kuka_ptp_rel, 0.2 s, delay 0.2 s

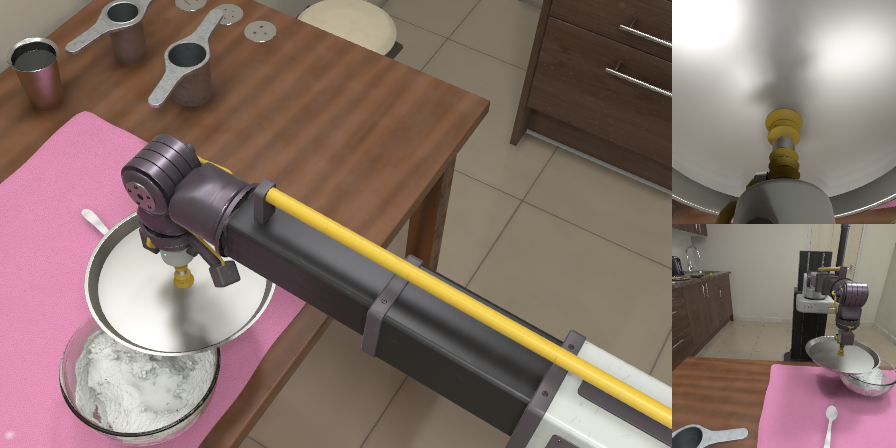R joints 1 94 143 152 0 -94 -1, 824 -8 125, 0 0 -100, 0 100 0, 0. Torso joints 531. Camera 339 448 1050, 32 -53 -78, -85 -53 2

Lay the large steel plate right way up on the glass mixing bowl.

PTP_REL {A1 -2.32, A2 -1.05, A3 0.5, A4 0.4, A5 0.01, A6 1.05, A7 2.32}
